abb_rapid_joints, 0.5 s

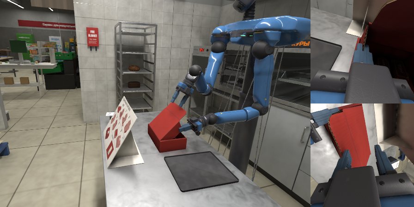R joints -42 27 100 -18 -103 -57, 542 105 1073, 48 3 -87, 87 0 48, 54. L joints -11 -16 99 -73 -16 79, 543 188 933, 98 8 -19, 10 -99 6, 2. Torso joints 747. Base. Camera 974 1094 1398, -27 -92 -30, -96 27 4
T_ROB_R: MoveAbsJ [-41.6,27.2,100.2,-18.0,-103.2,-56.8], vmax, fine, tool0;
T_ROB_R: g_MoveTo 54.3;
T_ROB_L: MoveAbsJ [-10.6,-15.6,98.7,-73.2,-15.8,79.2], vmax, fine, tool0;
T_ROB_L: g_MoveTo 2.0;
Set_torso [746.6];
Set_base [0.0,0.0,0.0];

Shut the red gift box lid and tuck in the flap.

T_ROB_R: MoveAbsJ [-41.9,28.7,98.1,-17.9,-103.8,-57.7], vmax, fine, tool0;
T_ROB_L: MoveAbsJ [-10.5,-15.5,98.6,-72.8,-15.6,79.1], vmax, fine, tool0;
T_ROB_L: g_MoveTo 0.4;
Set_base [0.1,0.0,0.0];
